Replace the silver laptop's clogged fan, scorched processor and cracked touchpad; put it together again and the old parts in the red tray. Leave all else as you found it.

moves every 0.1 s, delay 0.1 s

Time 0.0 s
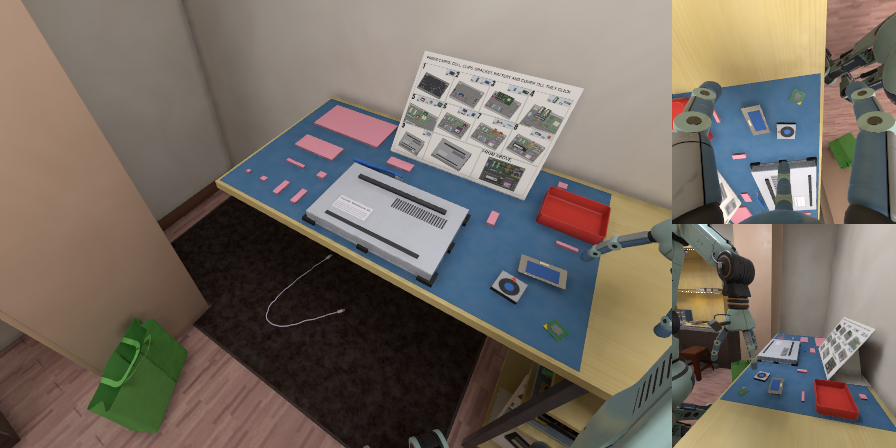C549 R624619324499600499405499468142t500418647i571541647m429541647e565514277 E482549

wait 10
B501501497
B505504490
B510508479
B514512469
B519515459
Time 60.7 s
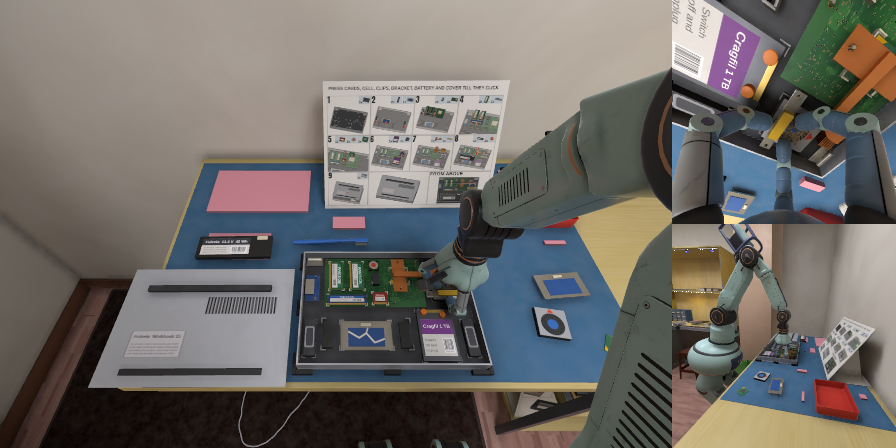C552 R556658329501600499498501600029t500477633i519511633m481511633e554521282 E500552

hold
hold
Rt500506500i496498501m504498501
hold
Rt500501500
Rt500499499i496498501m504498501
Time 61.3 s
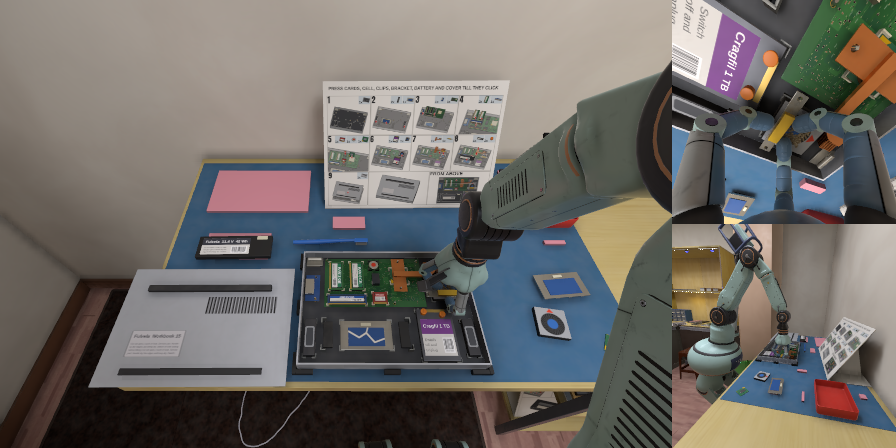C552 R556658329501600500498500600022t500479634i515509632m484509632e554522283 E500552

Ri501500500m504498500
Rm504498500
Rm504498500
Rm504498500
hold
Rm504498500
Rm504497500
hold
Rt500505498i497499499m503498498
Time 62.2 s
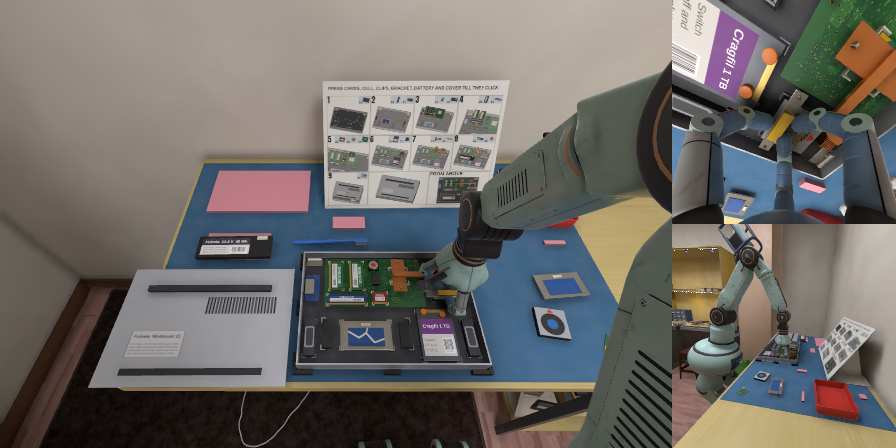C552 R556658329501600500498500600019t500477633i516509632m490506632e554522283 E500552

Rt500510495i491495495m508495494
Rt500514492i486492490m513492489
Ri487492490m513491488
Rt500515492m513490489
Rt500514492i493492494
hold
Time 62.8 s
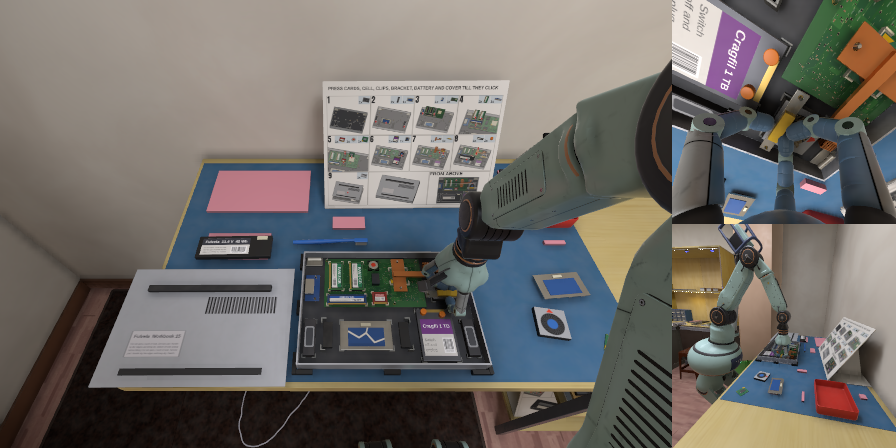C552 R556658329501600499498501600011t500479633i507508628m492507631e554522283 E500552

hold
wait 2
R499501501497500500500
R499501501494500500500
R498500501493500500500
R498500501493501500500i494493494
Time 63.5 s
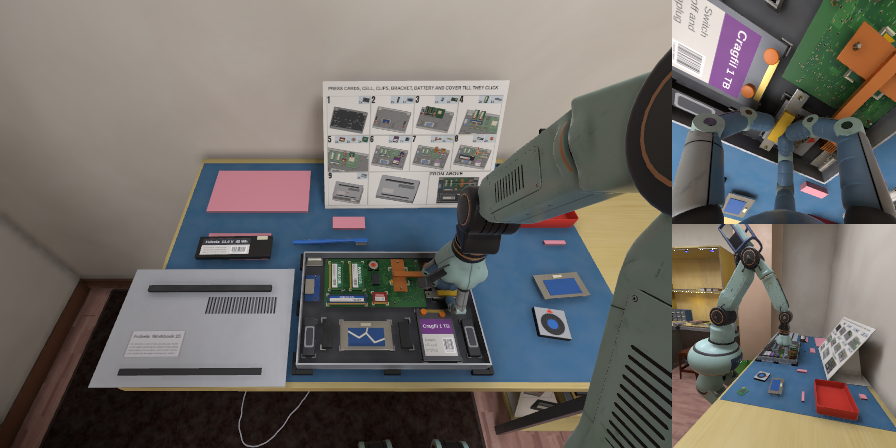C552 R556658329501600492498508600011t500479634i506507628m492506631e554523285 E500552

R499500501495501500500
hold
hold
R497499500495499501500
R497498500492499501500
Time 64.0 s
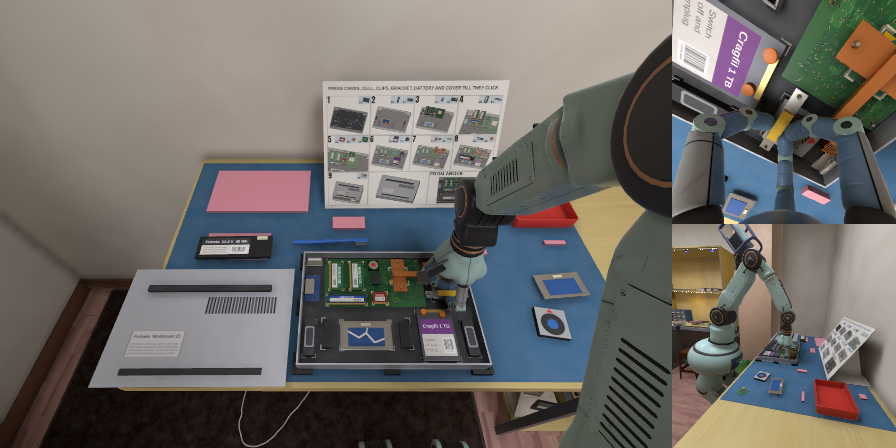C552 R556658329501599485498515599008t500482633i506506628m493506631e554525288 E500552

R497498500494500501500t500514491i492492494m514490489
hold
hold
hold
R497501499504500499500
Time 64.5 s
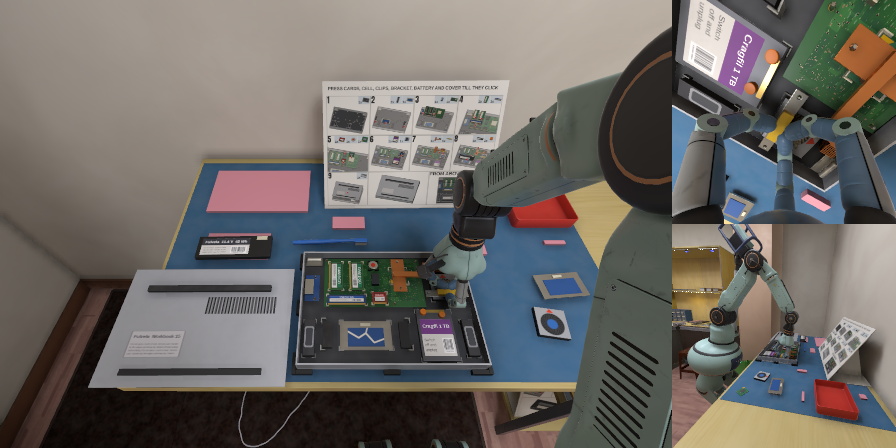C552 R556658329500598481498519598008t500482633i506506629m493505631e554526289 E500552

R497502498510501499500
R497502498512501499500
R496502498511500499500
R496501498507500500500
Rt500512493i493492493m513491489
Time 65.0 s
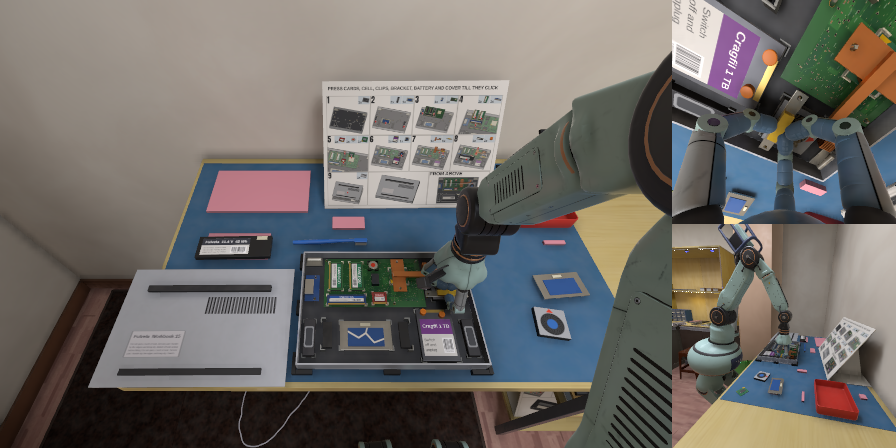C552 R556658329501600498498502600007t500483632i506507629m493506632e553522284 E500552

Rt500509495i496494496m510492492
Rt500506497i499496498m507494495
Rt500504498i501497499m504496497
Rt500501499i500499500m501498499
Rt500499500i500501500m499500500
Rt500497500i502501500m497501500
Rt500495500i504502500m496502500
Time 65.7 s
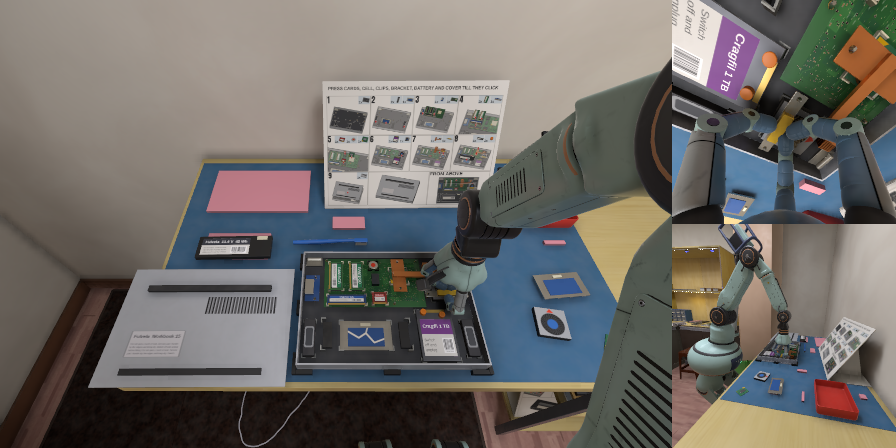C552 R555658329501600498498502600010t500482632i506508630m492507632e553522283 E500552

Rt500491501i511504502m488505500
Rt500494500i511503502m486505500
Rt500499500i509502502m487505500
Rt500503500m492503501
Ri502500501m500500501
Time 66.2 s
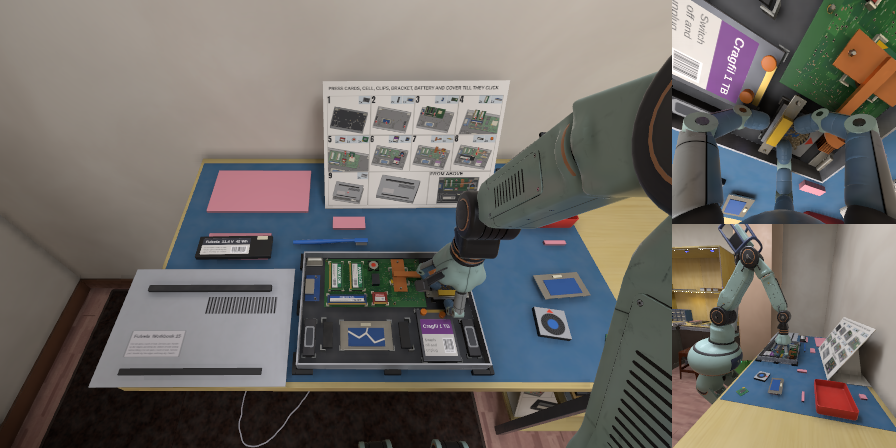C552 R555658329501600498499502600033t500475632i518511631m477513632e553522283 E500552

Rm503498501
Ri501500501
Rm503498501
R500501500
hold
hold
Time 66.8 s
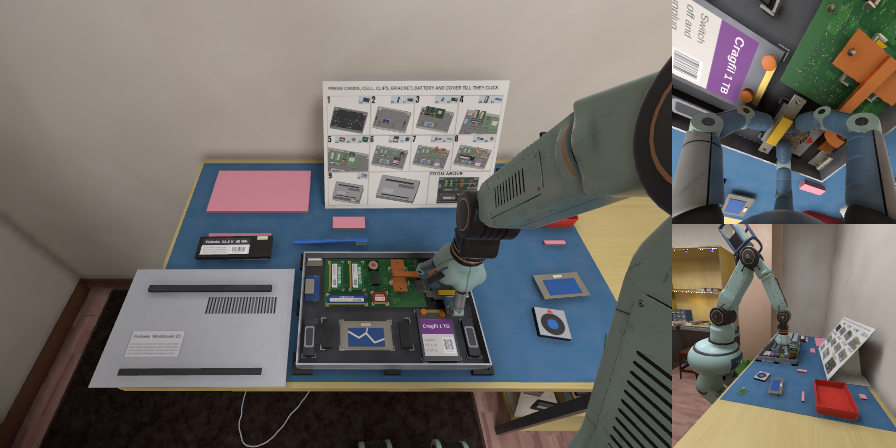C552 R555658329501600499499501600029t500477633i520511632m481511632e553522283 E500552

R500499500m500500501
R500497500
R500497500m500501500
Rm499501499
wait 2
R501497501
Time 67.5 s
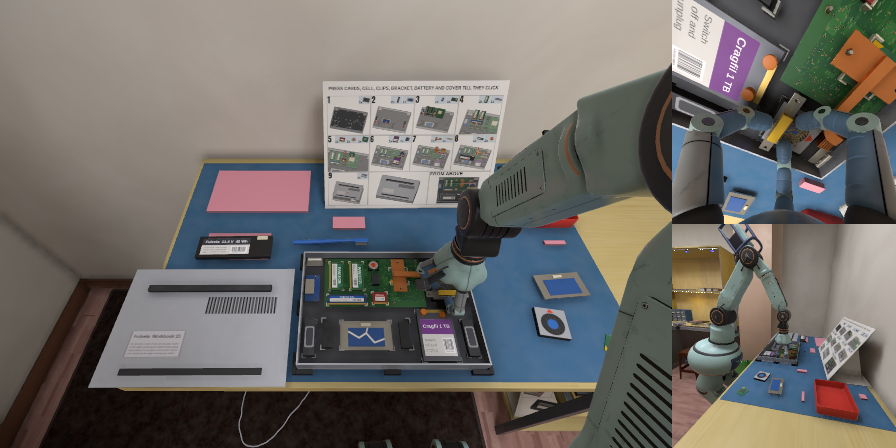C552 R555657329501600498499502600030t500477633i520511633m480512632e553521282 E500552

R502494501501500500500
R502498500
R501504500
hold
hold
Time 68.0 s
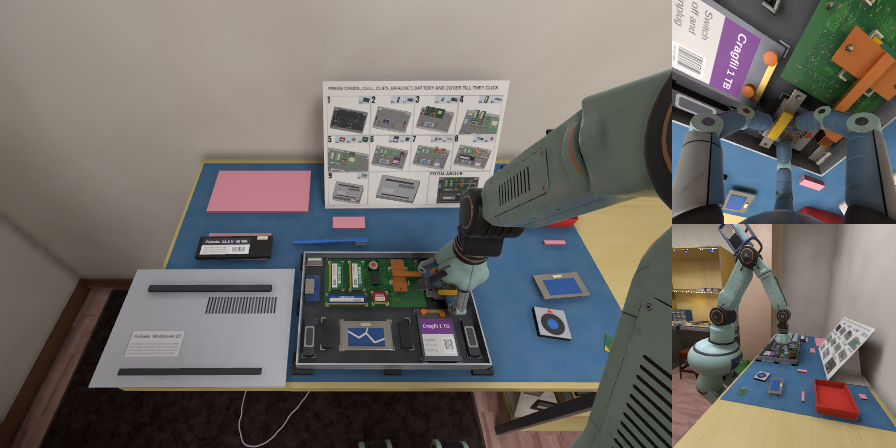C552 R556657329501600499499501600030t500477633i520511633m480512632e554521281 E500552

hold
Rt500505500i496498500m504498500
hold
Rt500505500i496497500m504498500
Rt500504500i496497500m504497500
Rt500499500i496497500m504497500
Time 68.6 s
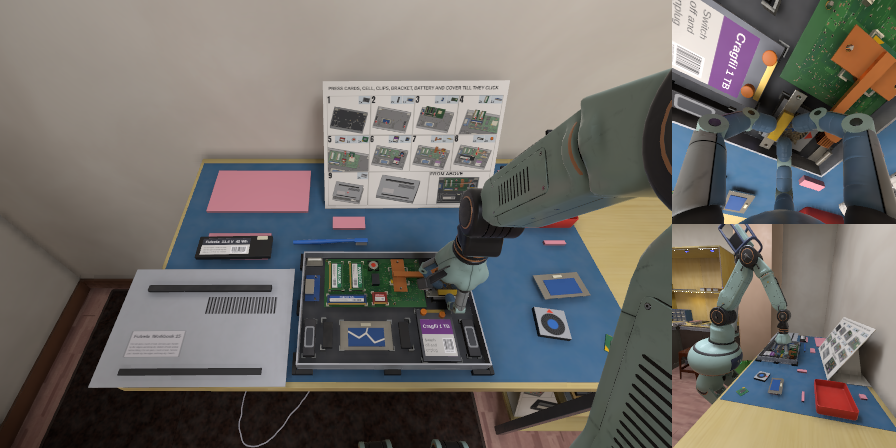C552 R556657329501600499499501600021t500483633i516509633m484510632e554521282 E500552

Ri495498500m504497500
Ri495498499m504498500
Ri495497500m504498500
Ri496497500m504498500
Ri498498500m504497500
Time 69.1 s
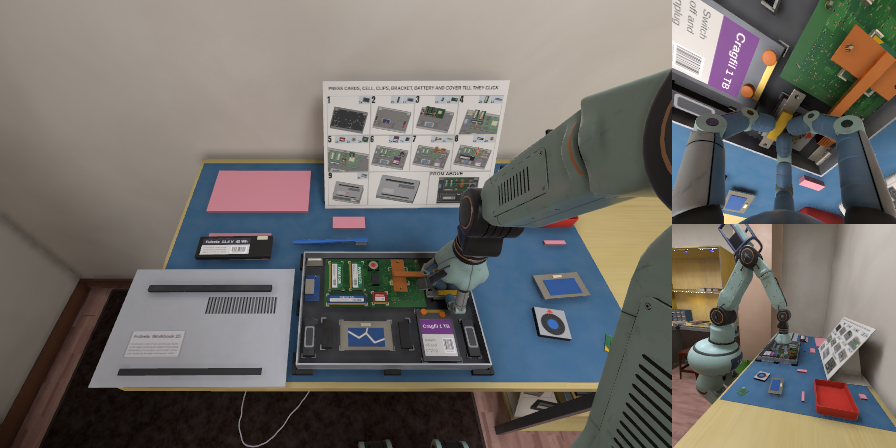C552 R556657329501600499499501600013t500481633i510506633m489506633e554521282 E500552

R500501499i501500499m504497500
Ri501500499m505497499
Rm505496499
Rt500504498i495497497m504496496
Rt500507496i491494494m507494493
Rt500509495i489493492m510492490
hold
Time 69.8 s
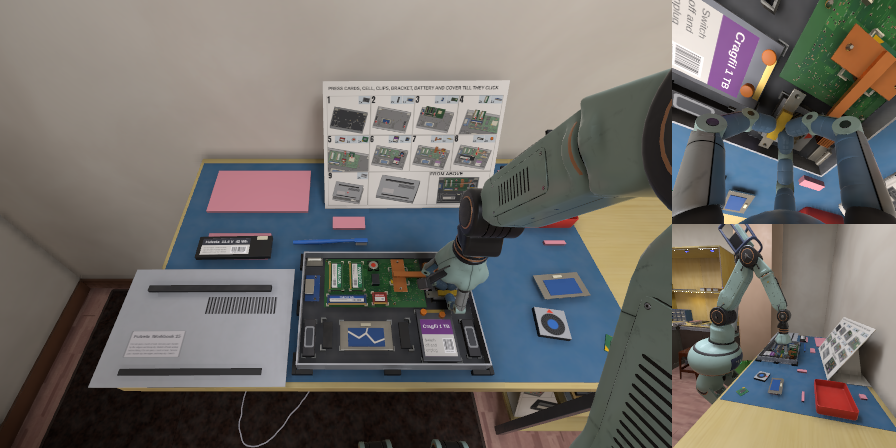C552 R556657329501600499499501600008t500482632i507506632m494506633e554521282 E500552

Rt500509496i491492493
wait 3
R500498500
R500495500
R500493499
R500494500t500509495
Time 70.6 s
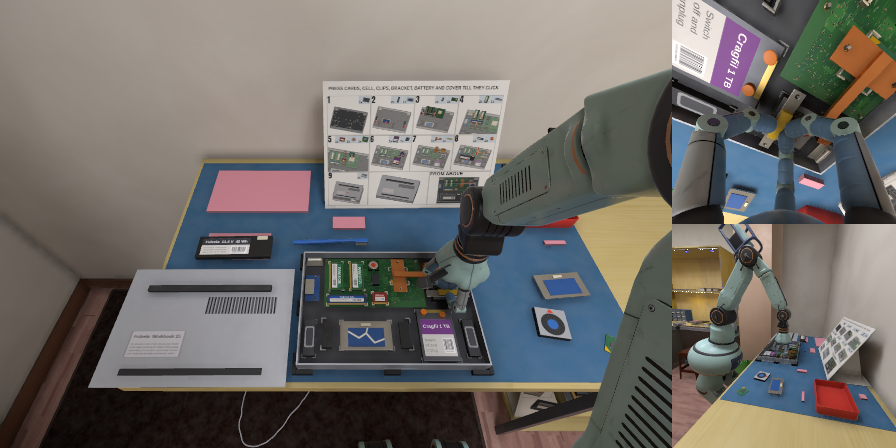C552 R556655329501600499499501600007t500483633i507506632m495506633e554521281 E500552

R500496500
hold
R500500500
hold
R499500499
R496496491
R492493479
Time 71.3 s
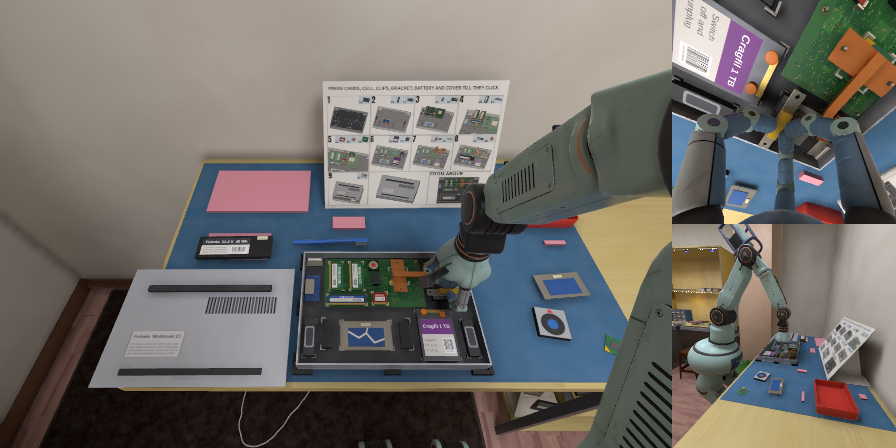C552 R555654328501600499499501600007t500483633i507506632m495506633e553519278 E500552

R485494464
R481499456500499500500
R484506463
R490511477
R496512489499500501500
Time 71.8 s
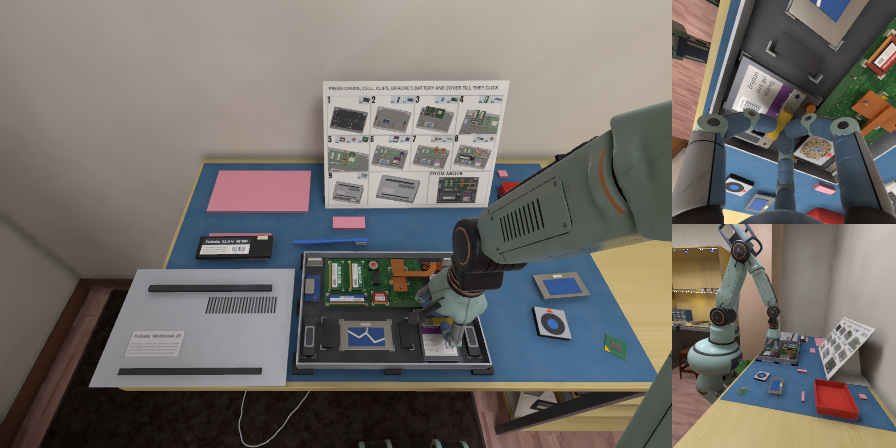C552 R548654310501600500498500600007t500483633i507506632m495506633e551514269 E500552

R499511497
R500506500
R500502500
hold
hold
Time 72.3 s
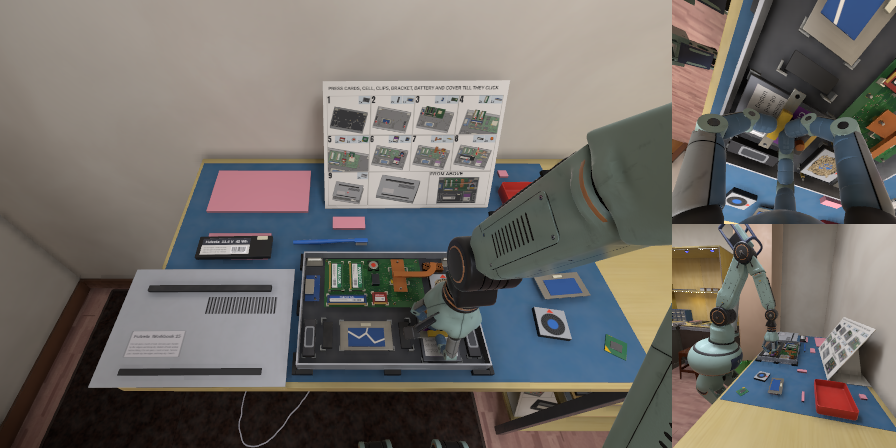C552 R548657308500600499498501600007t500483633i507506632m495506633e551516272 E500552

Rt500505497i495496496m505496496
Rt500501500i499500500m501500500
Rt500498500i502501500m498501500
R500500500t500495500i504502500m496502500
Rt500491500i510505500m489506500
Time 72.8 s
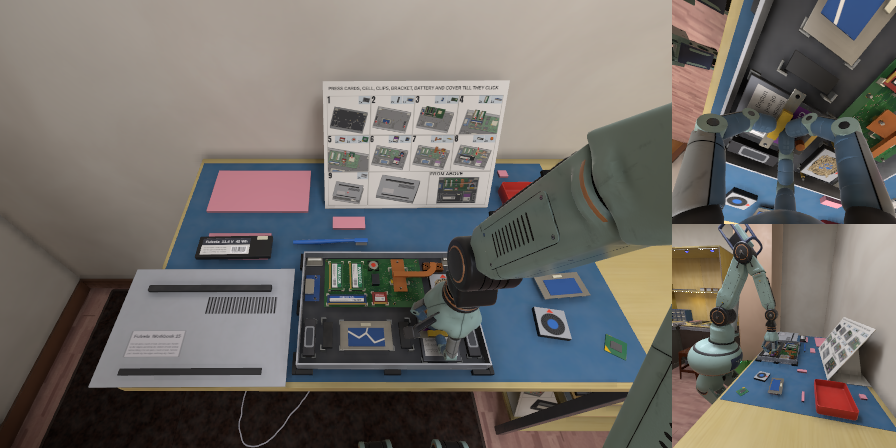C552 R548657308500600499498501600011t500480633i508507632m493507633e551516272 E500552

Rt500494500i509504500m489504500
Rt500501500
hold
hold
Ri501500501
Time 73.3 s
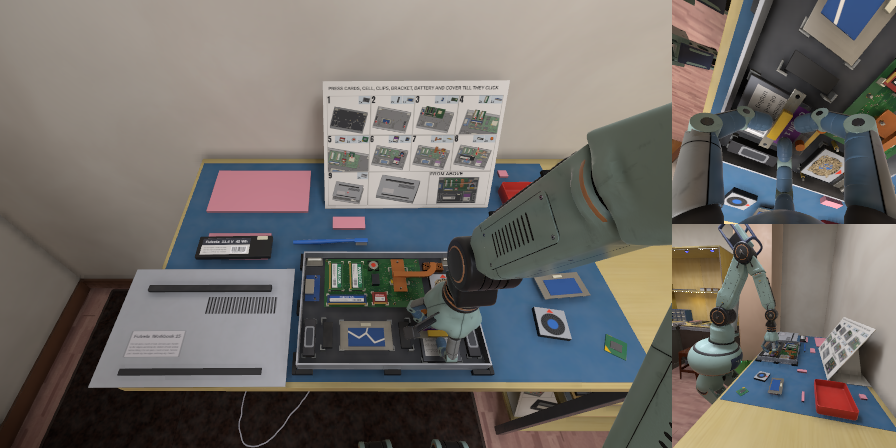C552 R548657308500600499498501600026t500479633i518511633m482511633e551516272 E500552

Rt500501500
Ri501499500
R500499500
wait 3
R500493500
R500487500
